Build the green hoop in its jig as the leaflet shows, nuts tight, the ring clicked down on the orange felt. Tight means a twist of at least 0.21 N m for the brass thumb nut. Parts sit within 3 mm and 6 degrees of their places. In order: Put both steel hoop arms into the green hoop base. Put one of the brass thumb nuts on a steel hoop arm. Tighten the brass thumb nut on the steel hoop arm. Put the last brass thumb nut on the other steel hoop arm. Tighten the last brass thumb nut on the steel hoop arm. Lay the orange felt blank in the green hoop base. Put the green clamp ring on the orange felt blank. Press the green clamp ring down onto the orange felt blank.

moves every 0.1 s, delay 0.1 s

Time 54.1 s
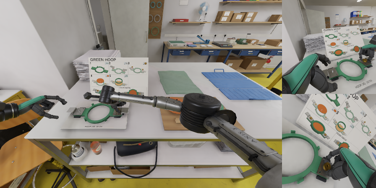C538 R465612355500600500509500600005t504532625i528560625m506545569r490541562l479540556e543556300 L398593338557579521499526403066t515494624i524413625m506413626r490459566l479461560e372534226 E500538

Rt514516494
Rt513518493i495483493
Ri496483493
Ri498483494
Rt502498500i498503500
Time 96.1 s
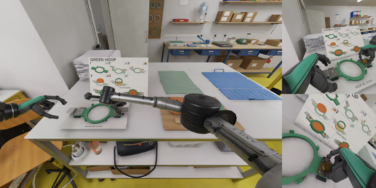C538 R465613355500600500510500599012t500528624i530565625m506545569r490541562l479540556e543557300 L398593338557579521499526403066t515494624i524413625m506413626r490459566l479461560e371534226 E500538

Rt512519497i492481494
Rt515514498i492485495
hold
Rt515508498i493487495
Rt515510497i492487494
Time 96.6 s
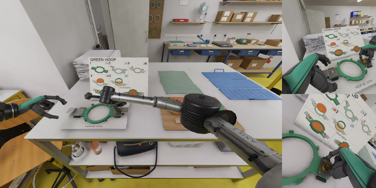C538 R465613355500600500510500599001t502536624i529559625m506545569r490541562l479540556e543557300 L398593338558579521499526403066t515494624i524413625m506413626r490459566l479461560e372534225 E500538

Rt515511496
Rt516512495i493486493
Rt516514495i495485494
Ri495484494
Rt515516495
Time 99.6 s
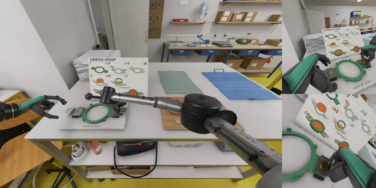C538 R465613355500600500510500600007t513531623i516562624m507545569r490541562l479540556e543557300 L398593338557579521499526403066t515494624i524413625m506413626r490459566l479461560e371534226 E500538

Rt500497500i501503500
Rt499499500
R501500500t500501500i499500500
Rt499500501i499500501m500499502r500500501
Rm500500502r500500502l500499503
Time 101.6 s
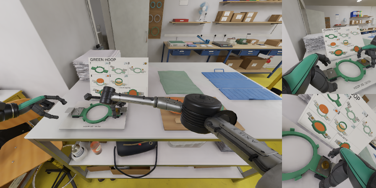C538 R464613355500600500505500600081t515498624i524592625m506596625r490540566l478538559e544557301 L398593338558579521499526403066t515494624i524413625m506413626r490459566l479461560e372534226 E500538

R499500502500483500500t500512500i500489500m500488500
R498500501500482500500t500512500i500489500m500488500
R498500501500482500500t500511500i500495500m500489500e512496502
R497500500500482501500t500503500i500496500m500495500
R498501500500483501500t500502500i500498500m500496500
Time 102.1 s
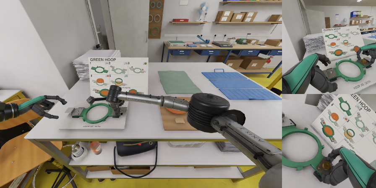C538 R463613355501600500475500597046t515516624i524576625m506578625r490540566l478538559e550556301 L398593338557579521499526403066t515494624i524413625m506413626r490459566l479461560e372534225 E500538

R498501500500483501500m500499500
R498501500500483500500t500506499i500496499m500497499r500500499l501501499
R498501500499486500500r500500498
R499501500499490500500t500506499i500495499m500496499l500501498
R500501500500494500500t500505500r500500498
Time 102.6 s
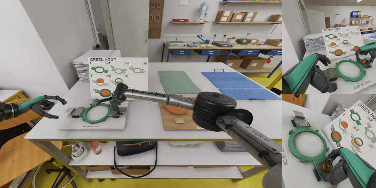C538 R462613355500600500448500585038t515520624i524574625m506573624r490540565l479539558e554556302 L398593338557579521499526403066t515494624i524413625m506413626r490459566l479461560e371534226 E500538

R500500500t500505499i500497500m500497500r500500497l500500498
Rt500506499i500498500l501500498
Rt500495501i500504501m500504501r500500502l500499502
Rt500493501r500500502l500499503
Rt500492501i500505501
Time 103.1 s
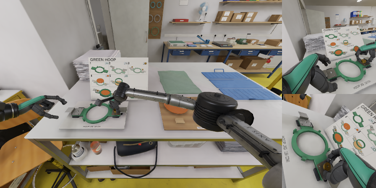C538 R462613356500600500443500582031t515525623i524570625m506570624r490540562l479539556e554556302 L398593338557579521499526403066t515494624i524413625m506413626r490459566l479461560e371534226 E500538

Ri500503501r500500502
Ri500503500
R500500500t500500501i500503500
R500500499t500502500
Ri500501500
Rt500503499i500499500
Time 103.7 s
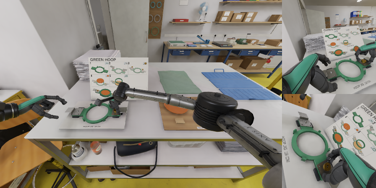C538 R462613355500600500443500582042t515518625i524576625m506574625r491540566l479539559e554556302 L398593338557579521499526403066t515494624i524413625m506413626r490459566l479461560e372534226 E500538

Ri500498500
hold
Ri500498500
R501500499t500504500i500495500m500495500
R500499498t500510500i500490500m500489500
Rt500510500i500488500m500488500
Rt500510500i500488500m500488500
Rt501503499i500498499m500499499
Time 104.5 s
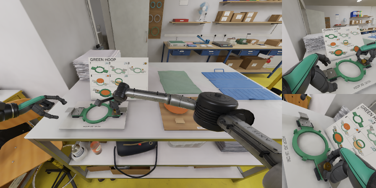C538 R462613355500600500444500583023t515527624i524566626m506565625r491540566l479539559e555556302 L398593338557579521499526403066t515494624i524413625m506413626r490459566l479461560e372534226 E500538

Rt502517494i499494497m500494496r500501498l500501498
Rt503530488i498488495m499488493r500500497l501500497
Rt504532486i498486494m499486493l501501497
Rt504532486i497483494m499484493r499500497l501501497
Rt504532487m500483493r499500497
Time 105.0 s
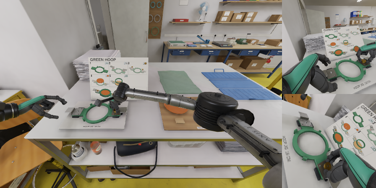C538 R462613355500600500443500582019t515530623i524564625m506564625r491540563l479539556e554556302 L398593338557579521499526403066t515494624i524413625m506413626r490459566l479461560e371534226 E500538

Rl500500498
R500498500500507500500r500501497l500500498
R500499499500520500500
R500499499501530500500r500501497l500501498
R500499500501534500500
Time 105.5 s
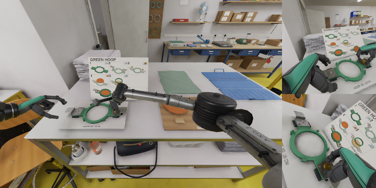C538 R462613355500600500454500589019t513529624i524563625m507564625r490541559l479540553e553556301 L398593338557579521499526403066t515494624i524413625m506413626r490459566l479461560e372534225 E500538

R500499500500535500500
R500499500500535500500t511533486i497486495r500501499l500501499e469498496
R500499500500527499500
R501499500500514499500t517532487m498481491
Rt520533487r500501499
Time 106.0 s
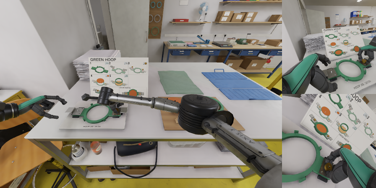C538 R462613355500600500509500600017t504530622i524561624m508565625r490542557l478542551e541557300 L398593338557579521499526403066t515494624i524413625m506413626r490459566l479461560e372534225 E500538

hold
R501499499500501500500t521533486m497481491
hold
R499499500
R499499500500499500500t509518495i499492498m499491497
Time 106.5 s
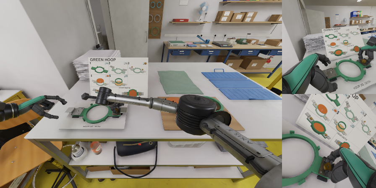C538 R462613355500600501513499599019t510529624i524563625m507563625r490543556l478542551e539557300 L398593338557579521499526403066t515494624i524413625m506413626r490459566l479461560e371534226 E500538

R499499500500495500500t498500500i500499500m501501500
R500499500500492500500t498499500i500501500m501502500
R500499500500490500500m501502500
R500500499500492500500t499499499i500502500m501503500
Rt499498499i500503500m501503500
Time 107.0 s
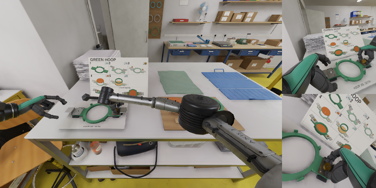C538 R462613355500600501502499600023t509527624i524564625m507565625r490543556l478542551e542557300 L398593338557579521499526403066t515494624i524413625m506413626r490459566l479461560e372534226 E500538

Rt502492500i500510500m500508500r500500503l501498502
R499500500t504490501i500515500m499509500r500499504l501497503
Rt505492501i500516500r500498507l500498505
Rt504497501i500512500l500499504
Rt503502500i500501500m499499500r500499505l500500505
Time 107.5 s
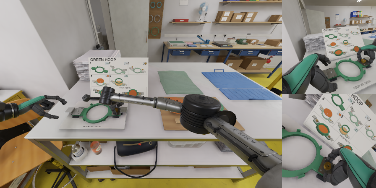C538 R462613355500600501499499600044t512518624i524578625m507575625r490541560l479539554e543557300 L398593338557579521499526403066t515494624i524413625m506413626r490459566l479461560e372534226 E500538

R501500500500498500500i500496500r500500504
R501499500500495500500
R500499500500491500500i500495500r500500501
R500499500500487500500i500500501
R500500500499484500500t500506499i500498500m500497499r500500499
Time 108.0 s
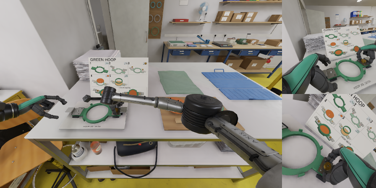C538 R462613355500600501492499600041t515520624i523577625m506574625r490541566l478539559e545557301 L398593338558579521499526403066t515494624i524413625m506413626r490459566l479461560e372534226 E500538

R500499500499482500500t500500501i500498500m501500500r500499500
R500499501500482500500t500504500i500496500m500498500r500500499
R500499500500482500500t500497500m500501500r500500501e513496502
R501500500500482500500t500498500
R500500500500483500500
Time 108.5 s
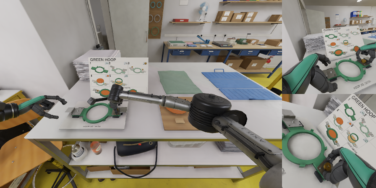C538 R462612355501600500462500593036t515523624i523574626m506573625r490540566l478539559e551556301 L398593338557579521499526403066t515494624i524413625m506413626r490459566l479461560e372534226 E500538

R500499500499486500500
R500499500499491500500i500501500
R500499500500495501500r500500499
hold
hold
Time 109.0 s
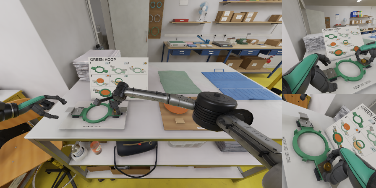C538 R462612355501600500443501582039t515520624i523574626m506574625r490540566l478539559e554556302 L398593338557579521499526403066t515494624i524413625m506413626r490459566l479461560e372534225 E500538

R501501500t500504500i500496500m500497501
R501501501t500509500i500490500m500492501
R501501501t500512500i500487500m500488500
Rt500512500i500487500m500487500
Rt500500499i500496500m500494500
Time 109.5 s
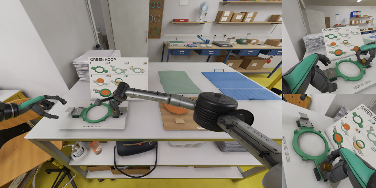C538 R462613355500600500443500582024t515527625i524566626m506566626r490540566l478539559e554556302 L398593338557579521499526403066t515494624i524413625m506413626r490459566l479461560e372534225 E500538

Rt501513496i499493497m500495497r500500499
Rt503527490i498488495m499489494r500500497l501500498
Rt504537484i497483493m499485492
Ri497484494r500500497l501501497
Rt504536485i497482493m499484492r500500497
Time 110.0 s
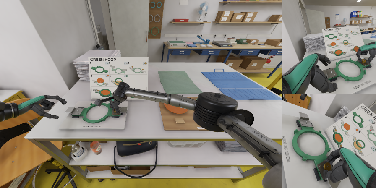C538 R462613355500600500443500582019t515528624i524563625m506563625r490540563l479539558e554556302 L398593338557579521499526403066t515494624i524413625m506413626r490459566l479461560e372534226 E500538

R500499500500502500500l501500498
R500499500500513500500r500500497l500500498
R500499500500526500500
R500499500500533499500t506535485r500500497l500500498e478498499
R500499500500532499500
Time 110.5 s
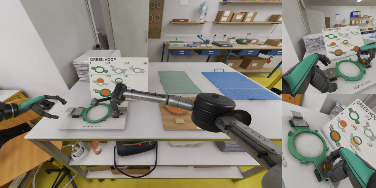C538 R462613355500600500459500591018t512529624i525562625m505563625r491540560l479540554e552557301 L398593338557579521499526403066t515494624i524413625m506413626r490459566l479461560e372534225 E500538

R500499501500521500500t512534485m500482492r499501498l500501498
R501499501500509500500
Rt517535485i496486494
Rm498481491r500501499l500501499
R501499500500501500500
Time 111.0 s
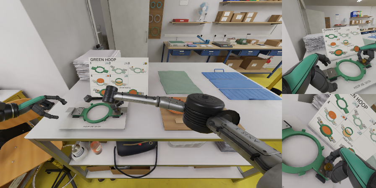C538 R462613355500600500488500599018t508530624i525560625m507565626r490541557l478541552e546557301 L398593338558579521499526403066t515494624i524413625m506413626r490459566l479461560e372534226 E500538

R502499500500508500500
R502499500500513500500t515535484i497485494r500502499
R502499501500511499500
hold
hold
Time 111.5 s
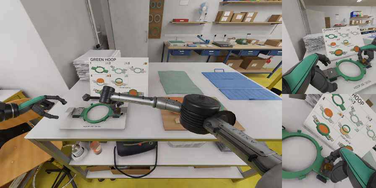C538 R462613355500600500500500600018t511529624i524560625m505565626r490543556l478542551e543557300 L398593338558579521499526403066t515494624i524413625m506413626r490459566l479461560e372534225 E500538

R502499500500497500500t511527490i497488496m500485494
R502499500500493500500t504510498i499496499m500495498
R502499501500491500500t499499500i500501500m500501500
R502499501500492500500t499499500
R502500500500495500500t499499500i500502500m500502500
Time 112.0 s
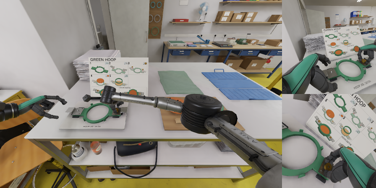C538 R462613355501600500492500600021t512528624i525562625m505566626r490543556l478542551e544557300 L398593338558579521499526403066t515494624i524413625m506413626r490459566l479461560e372534226 E500538

R501500500t500499500i500502500m500502500
Rt500495500i499506500m500506500r500499501l500499501
Rt502490499i500513499m500510499r500499502l500499504
Rt503490500i500516500r500498506l500499503
Rt502495500i499516500m501504500r500499504l501499505
